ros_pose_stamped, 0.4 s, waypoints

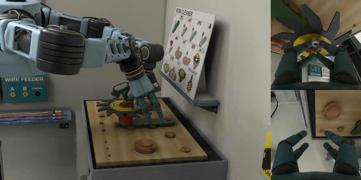R 475 -240 178, 42 0 -91, 0 100 0, 42, tips 19 -29 131, 19 29 131, -19 28 131, -19 -29 131. L 453 6 133, -25 29 -92, -75 -66 0, 14, tips 19 14 131, 19 -16 131, -19 -7 129, -19 7 128. Base. Camera 217 -1198 563, 19 93 -30, 98 -19 4
right_pose: {position: {x: 0.4745, y: -0.2400, z: 0.1785}, orientation: {x: 0.000, y: 0.976, z: -0.001, w: 0.217}}
right_gripper: {position: 0.0418}
right_thumb: {thumb_x: 0.0190, thumb_y: -0.0291, thumb_z: 0.1308}
right_index: {index_x: 0.0186, index_y: 0.0289, index_z: 0.1308}
right_middle: {middle_x: -0.0186, middle_y: 0.0285, middle_z: 0.1308}
right_ring: {ring_x: -0.0186, ring_y: -0.0286, ring_z: 0.1309}
left_pose: {position: {x: 0.4531, y: 0.0057, z: 0.1329}, orientation: {x: -0.893, y: 0.405, z: 0.179, w: 0.082}}
left_gripper: {position: 0.0139}
left_thumb: {thumb_x: 0.0188, thumb_y: 0.0144, thumb_z: 0.1313}
left_index: {index_x: 0.0186, index_y: -0.0157, index_z: 0.1314}
left_middle: {middle_x: -0.0186, middle_y: -0.0074, middle_z: 0.1285}
left_ring: {ring_x: -0.0186, ring_y: 0.0069, ring_z: 0.1284}
base: {forward: 0.0000, left: 0.0000, turn_left: 0.000}

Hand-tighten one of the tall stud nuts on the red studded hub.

right_pose: {position: {x: 0.4748, y: -0.2396, z: 0.1785}, orientation: {x: 0.000, y: 0.976, z: -0.001, w: 0.217}}
right_gripper: {position: 0.0413}
right_thumb: {thumb_x: 0.0191, thumb_y: -0.0284, thumb_z: 0.1307}
right_index: {index_x: 0.0186, index_y: 0.0288, index_z: 0.1304}
right_middle: {middle_x: -0.0186, middle_y: 0.0288, middle_z: 0.1309}
right_ring: {ring_x: -0.0186, ring_y: -0.0289, ring_z: 0.1310}
left_pose: {position: {x: 0.4589, y: 0.0089, z: 0.1330}, orientation: {x: -0.800, y: 0.566, z: 0.161, w: 0.114}}
left_gripper: {position: 0.0003}
left_thumb: {thumb_x: 0.0188, thumb_y: -0.0057, thumb_z: 0.1222}
left_index: {index_x: 0.0186, index_y: 0.0143, index_z: 0.1154}
left_middle: {middle_x: -0.0186, middle_y: 0.0129, middle_z: 0.1168}
left_ring: {ring_x: -0.0186, ring_y: -0.0128, ring_z: 0.1167}
